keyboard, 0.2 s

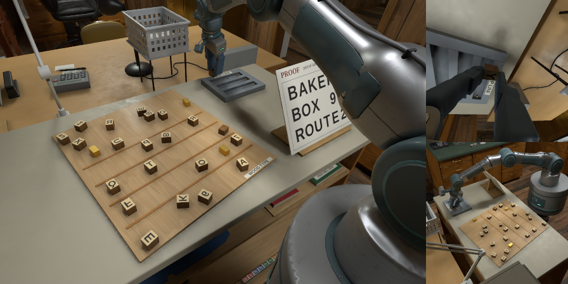R 11 442 951, 5 96 29, -58 -21 79, 27. Base. Camera 514, 2 66 75, 100 -3 0

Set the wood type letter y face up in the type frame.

> d3 f7 s3 e1 j1 x8
